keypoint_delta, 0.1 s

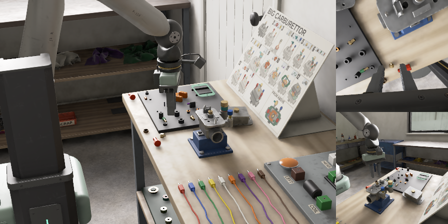R -14 700 1451, 1 100 0, -11 0 -99, 30. Camera 1649, -2 44 90, 100 3 0

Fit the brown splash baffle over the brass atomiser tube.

R463523520496500500500500500
